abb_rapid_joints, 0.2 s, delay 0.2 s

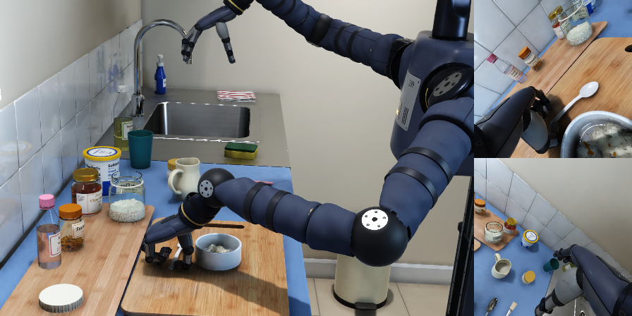R joints 98 55 -69 101 -106 90 -137, 572 -272 347, 0 0 -100, 100 0 0, 96, tips 15 -12 123, 21 106 124, 4 106 125, -13 107 122, -28 104 102. L joints 44 44 -51 91 46 -58 22, 609 235 9, 0 0 -100, -96 29 0, 13, tips 17 -27 106, 17 -67 108, 6 -43 74, -10 -40 66, -22 -39 59. Torso joints 779. Camera 465 1386 631, 1 -95 -32, -100 -3 4
T_ROB_R: MoveAbsJ [98.1,55.1,-69.4,101.1,-106.5,89.5,-136.9], vmax, fine, tool0;
T_ROB_R: g_MoveTo 96.0;
T_ROB_R: Set_thumb [14.9,-12.0,123.1];
T_ROB_R: Set_index [21.1,105.6,124.2];
T_ROB_R: Set_middle [3.9,106.3,125.3];
T_ROB_R: Set_ring [-12.6,106.7,121.6];
T_ROB_R: Set_little [-28.2,104.3,102.2];
T_ROB_L: MoveAbsJ [43.6,44.2,-51.2,91.2,46.0,-57.9,21.8], vmax, fine, tool0;
T_ROB_L: g_MoveTo 12.9;
T_ROB_L: Set_thumb [17.0,-27.1,106.0];
T_ROB_L: Set_index [17.3,-66.6,107.8];
T_ROB_L: Set_middle [6.2,-43.3,74.1];
T_ROB_L: Set_ring [-9.9,-39.8,65.8];
T_ROB_L: Set_little [-21.7,-39.0,59.3];
Set_torso [779.0];

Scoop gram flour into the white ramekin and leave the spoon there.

T_ROB_L: MoveAbsJ [44.5,42.8,-51.2,89.0,45.7,-58.0,21.4], vmax, fine, tool0;
T_ROB_L: g_MoveTo 13.1;
T_ROB_L: Set_thumb [17.0,-27.0,106.0];
T_ROB_L: Set_index [16.7,-67.1,107.9];
T_ROB_L: Set_middle [6.1,-43.4,73.6];
T_ROB_L: Set_ring [-9.9,-39.9,65.6];
T_ROB_L: Set_little [-21.5,-39.0,59.2];
